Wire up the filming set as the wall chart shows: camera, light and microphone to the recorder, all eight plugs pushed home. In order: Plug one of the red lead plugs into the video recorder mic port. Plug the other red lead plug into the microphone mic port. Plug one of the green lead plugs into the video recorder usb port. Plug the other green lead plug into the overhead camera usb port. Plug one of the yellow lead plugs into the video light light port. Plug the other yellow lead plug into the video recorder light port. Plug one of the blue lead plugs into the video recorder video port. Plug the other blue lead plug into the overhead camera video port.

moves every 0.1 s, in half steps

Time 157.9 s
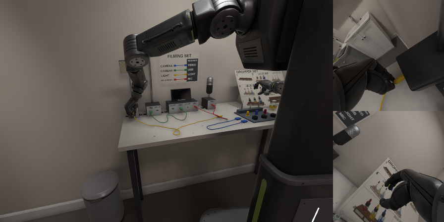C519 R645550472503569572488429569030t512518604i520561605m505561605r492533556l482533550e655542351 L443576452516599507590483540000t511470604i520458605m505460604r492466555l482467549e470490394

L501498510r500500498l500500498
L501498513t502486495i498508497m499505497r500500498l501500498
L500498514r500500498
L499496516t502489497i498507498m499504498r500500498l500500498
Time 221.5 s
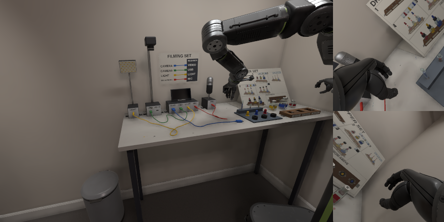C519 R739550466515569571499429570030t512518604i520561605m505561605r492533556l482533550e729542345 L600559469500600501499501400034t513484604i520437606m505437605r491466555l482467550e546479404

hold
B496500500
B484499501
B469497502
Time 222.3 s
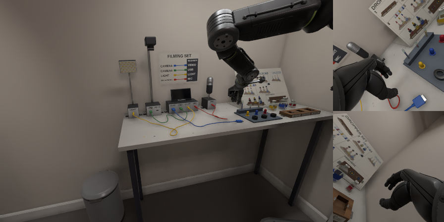C519 R736549439514569571498428570030t512518604i520561605m505561605r492533556l482533550e728542321 L597558440500600501500501400034t513484604i520437606m505437605r491466555l482467550e544479379

B465498502
B481498501
hold
hold
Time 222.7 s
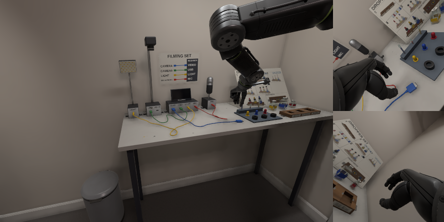C519 R735550432514569571498428570030t512518604i520561605m505561605r492533556l482533550e727542312 L596558433500600501500501400034t513484604i520437606m505437605r491466555l482467550e544479369

hold
hold
hold
L500516488
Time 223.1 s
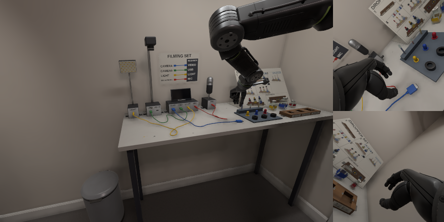C519 R735550433514569571498429570030t512518604i520561605m505561605r492533556l482533550e727542312 L596559434500600501500501400034t513484604i520437606m505437605r491466555l482467550e544479370

L500538488
L500552488
L500552488
L499536490
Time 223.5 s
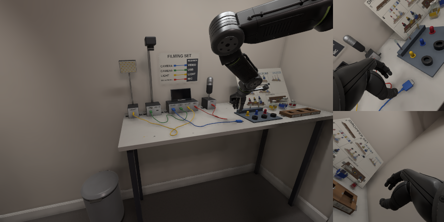C519 R736550434514569571498429570030t512518604i520561605m505561605r492533556l482533550e727542312 L596566433500600501500501400034t513484604i520437606m505437605r491466555l482467550e544482370

hold
hold
hold
hold
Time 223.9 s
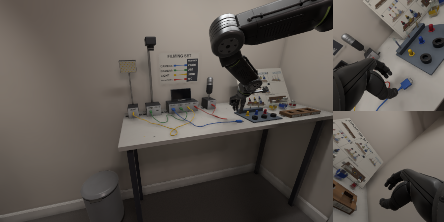C519 R736550433514569571498429570030t512518604i520561605m505561605r492533556l482533550e727542312 L596568432500600501500501400034t513484604i520437606m505437605r491466555l482467550e545483371

L507518500t500497500i500503500m500502500
L512536500497500501500m500501500
L513552501t501487498i500507499m500506499r500500499l500500499
L512556500t500499500i500501500m500501500r500500501l500500501
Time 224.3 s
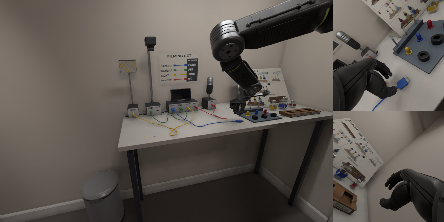C519 R736550433514569571498429570030t512518604i520561605m505561605r492533556l482533550e727542312 L597574433500600500500500400023t513477604i520442605m505441605r491466555l482467549e546487372

L510552499t501491498i500506499m500505499r500500499l500500499
L506546499t499504501i500498500m500500501r500500501l500500501
L502538497
L502530497
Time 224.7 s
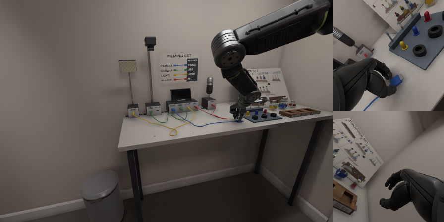C519 R736550434514569571498429570030t512518604i520561605m505561605r492533556l482533550e727542312 L598582433500600499500499400025t513479604i520441605m505441605r492466556l482467550e548493373

L502520497
Lt500501500
L501502498
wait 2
Lt500495500i500504500m500505500
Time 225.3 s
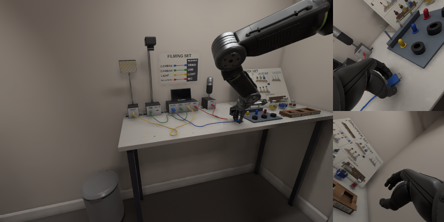C519 R736550433514569571498429570030t512518604i520561605m505561605r492533556l482533550e727542312 L598583433500600500500500400026t512480604i520441605m505441605r492466556l482467550e549495374

hold
Lt500495500i500504500m500505500
L500500500t500495500i500504500m500505500
Lt500499500i500504500m500501500
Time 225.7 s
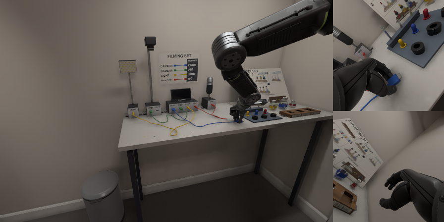C519 R736550433514569571498429570030t512518604i520561605m505561605r492533556l482533550e727542312 L598583433500600499500499400020t512477605i520445605m505446606r492466556l482467550e549495374

Li500505500
Lt501492498i500501500m500503499r500500499
Lt501483495i499504498m500507497r500500498l501500498
Lt502475491i499508496m499511495r500500497
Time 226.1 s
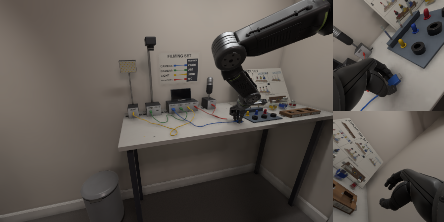C519 R736550433514569571498429570030t512518604i520561605m505561605r492533556l482533550e727542312 L598583433500600499500499400018t512477605i520447606m505447605r492466555l482467550e549495374

Lt502475491i499510496m499512495
Lt502477492r500500498l501500498
Lr500500498
Li498510497r500500498l500500498
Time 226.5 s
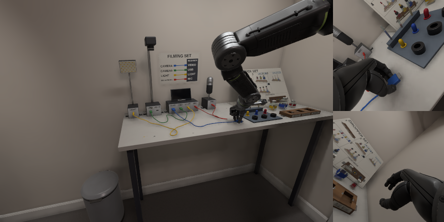C519 R736550433514569571498429570030t512518604i520561605m505561605r492533556l482533550e727542312 L598583433500600499500499400016t512475605i520447605m505447605r492466552l483467547e549495374

Lr500500498l500500498
hold
Lr500500498l500500498
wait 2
L501498498r500499498l500499499
L501494498
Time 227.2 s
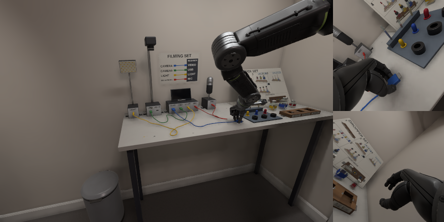C519 R736550433514569571498429570030t512518604i520561605m505561605r492533556l482533550e727542312 L598583433500600499500499400016t512475605i520447605m505447605r492466548l482466544e549495374

L501486498
L501478498
L501466498
L501454498
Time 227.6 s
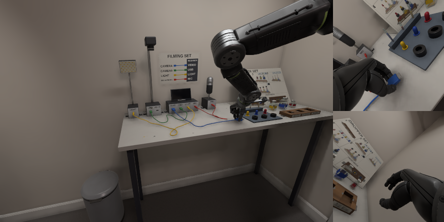C519 R736550434514569571498429570030t512518604i520561605m505561605r492533556l482533550e727542312 L598580433500600500500500400016t513475605i520447605m505447605r492466548l482466544e548493373

L501442498
L501434498
L501422498
L501408498
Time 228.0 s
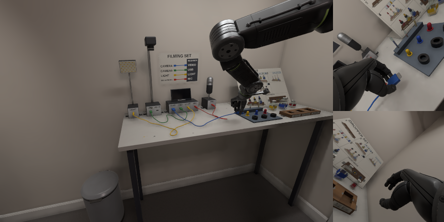C519 R736550434514569571498429570030t512518604i520561605m505561605r492533556l482533550e727542312 L598569433500600500500500400016t513475605i520447605m505447605r492466548l482466544e546487372

L491404487
L478406472
L460426451
L447454438
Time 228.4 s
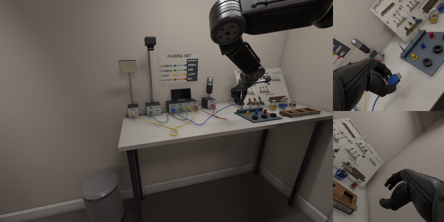C519 R736550434514569571498429570030t512518604i520561605m505561605r492533556l482533550e727542312 L594555429500600500500500400016t513475605i520447605m505447605r492466548l482466544e542474366

L441478432
L443492433
L447496441e500440455
L453498447
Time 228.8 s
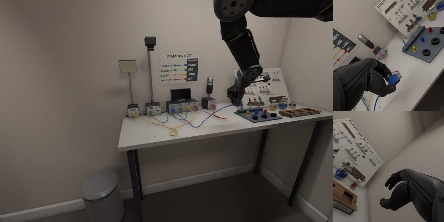C519 R736550433514569571498429570030t512518604i520561605m505561605r492533556l482533550e727542312 L585554419500600500500500400016t513475605i520447605m505447605r492466548l482466544e541461358

L466498460
L481500474
L491500487
hold
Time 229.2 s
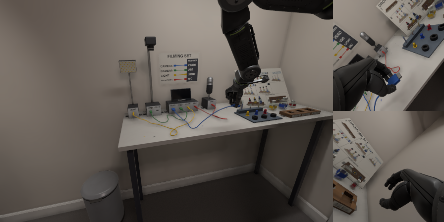C519 R736550433514569571498429570030t512518604i520561605m505561605r492533556l482533550e727542312 L581554414500600500500500400016t513475605i520447605m505447605r492466548l482466544e542457355

hold
hold
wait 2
B504501500
B513505500
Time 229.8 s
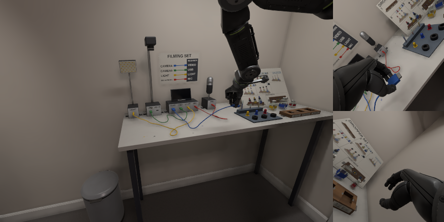C519 R735550434514569571498429570030t512518604i520561605m505561605r492533556l482533550e727542313 L581554415500600500500500400016t513475605i520447605m505447605r492466548l482466544e542457355

B526509499
B539513499
B548517499
Lt501478492r500499499l500499499 B553519499
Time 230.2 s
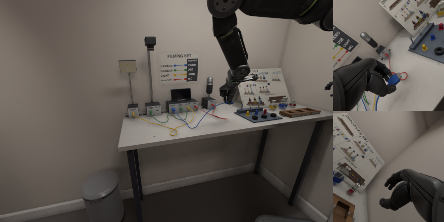C519 R733550446514569571498428570030t512518604i520561605m505561605r492533556l482533550e724542329 L578553427500600500500500400016t513475605i520447605m505447605r492466548l482466544e538457372

B554519498
B550517498
B542514499
B532511500
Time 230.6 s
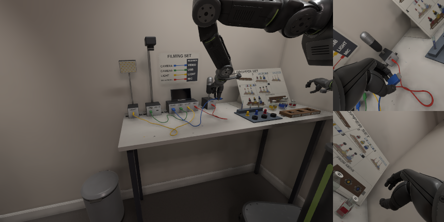C519 R729550471515569570499429570030t512518604i520561605m505561605r492533556l482533550e719542351 L574554453500600499499499400016t512475605i520447605m505447605r492465547l482465543e534457394

B519507500
hold
hold
hold
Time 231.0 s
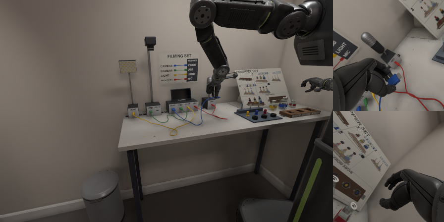C519 R727550478515569571499429570030t512518604i520561605m505561605r492533556l482533550e718542355 L572554460500600499499499400016t512475605i520447605m505447605r492465547l482465543e533456399

hold
hold
hold
hold
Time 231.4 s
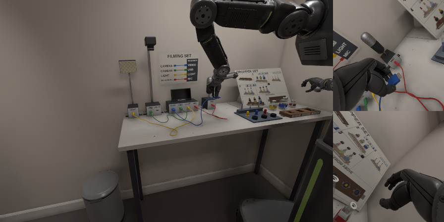C519 R727550477515569571499429570030t512518604i520561605m505561605r492533556l482533550e718542356 L572554459500600499499499400016t512475605i520447605m505447605r492465547l482465543e533457399

hold
L484498492500488500500
L463498488500476500500
L439498485500462500500
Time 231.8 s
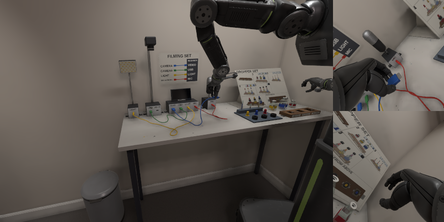C519 R727550477515569571499429570030t512518604i520561605m505561605r492533556l482533550e718542356 L570554458500600499504499400016t512475605i520447605m505447605r492465547l482465543e533456399

L422498481500454500500
L407498479502444501500
L395498476502436501500
L385498472501430503500
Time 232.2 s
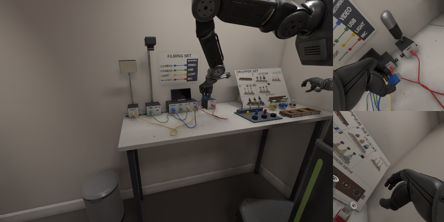C519 R727550477515569571499429570030t512518604i520561605m505561605r492533556l482533550e718542356 L558554456501600500528499404016t512475605i520447605m505447605r492465547l482465543e534453395

L382496473499428502500
L381496472499428502500
L381498472499428502500
L381498472499426502500
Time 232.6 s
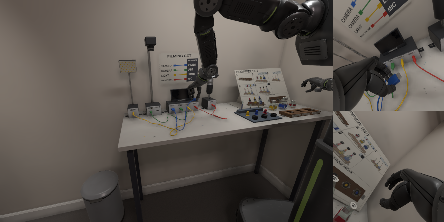C519 R727550477515569571499429570030t512518604i520561605m505561605r492533556l482533550e718542356 L536554451501600500567499426016t512475605i520447605m505447605r492465547l482465543e534450392

L379498474502426501500
L379496474501426503500
L382496473501428503500
L382498473499428502500
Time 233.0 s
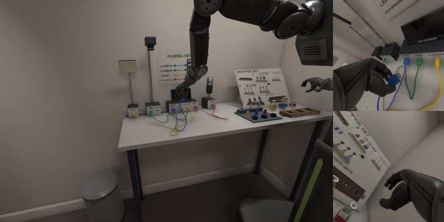C519 R727550477515569571499429570030t512518604i520561605m505561605r492533556l482533550e718542356 L517553447500600500591500459016t512475605i520447605m505447605r492465547l482465543e534450391

L382498473500428500500
L387498476500430500500
L393498478500434500500
L405506478499440502500
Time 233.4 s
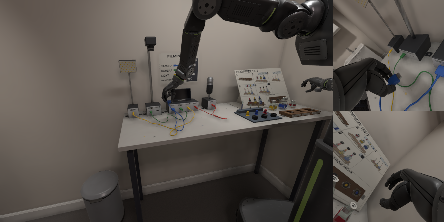C519 R727550477515569571499429570030t512518604i520561605m505561605r492533556l482533550e718542356 L498554443501600500600499497016t512475605i520447605m505447605r492465547l482465543e534452394

L417516481499448502500
L444538488499464502500
L469558492
L488566497
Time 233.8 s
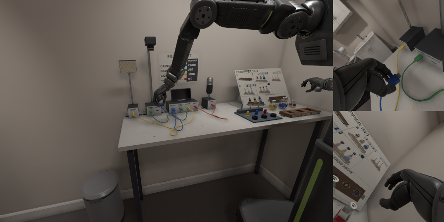C519 R727550477515569571499429570030t512518604i520561605m505561605r492533556l482533550e718542356 L487559440501600500598499520016t512475605i520447605m505447605r492465547l482465543e533459399

L497562498
L501542498
hold
hold
